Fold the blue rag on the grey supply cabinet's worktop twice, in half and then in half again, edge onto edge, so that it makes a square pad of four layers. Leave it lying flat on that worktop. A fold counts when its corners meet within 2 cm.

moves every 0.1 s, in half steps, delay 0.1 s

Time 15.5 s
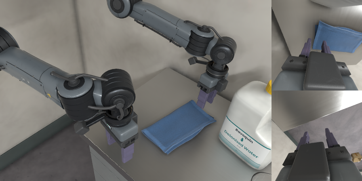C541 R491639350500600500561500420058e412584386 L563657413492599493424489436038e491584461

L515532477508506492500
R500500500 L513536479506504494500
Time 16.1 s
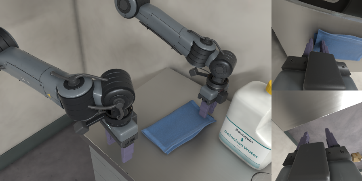C541 R491639350500600500561500420058e412584386 L566667409496600497422495438023e497583460

L494504496500502498494
L494502494
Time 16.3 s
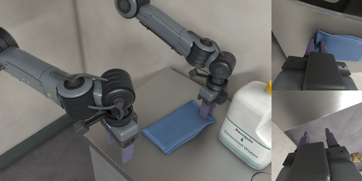C541 R491639350500600500561500420058e412584386 L565667409496600496422494438017e497583459

L494502496500500500492
L494500496
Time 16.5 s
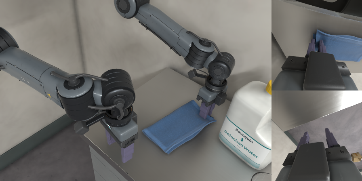C541 R491639350500600500561500420058e412584386 L565667409496600497421495439009e497583460

L494502498500500500495
L494502496
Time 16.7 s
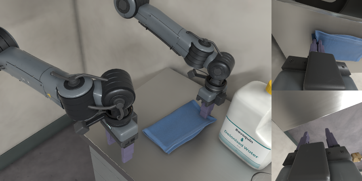C541 R491639350500600500561500420058e412584386 L564667408496600496421495438003e496583460

L494502498
hold
